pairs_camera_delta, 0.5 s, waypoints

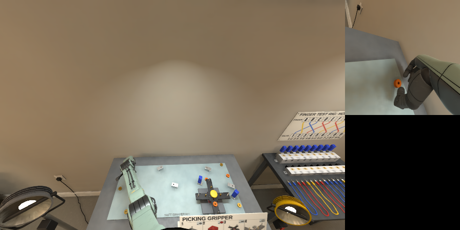R -325 436 1026, 21 68 70, -59 -48 65, 21, tips 22 28 128, 22 84 131, 8 53 89, -13 49 80. Base. Camera 994, 0 -80 -60

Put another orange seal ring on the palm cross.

position x=+1 y=+18 z=+14 grip=+1 thumb thumb_x=+0 thumb_y=+0 thumb_z=+0 index index_x=+0 index_y=+0 index_z=+0 middle middle_x=+0 middle_y=+0 middle_z=+0 ring ring_x=+0 ring_y=+0 ring_z=+0 | base forward=+0 left=+0 turn_left=+0.0
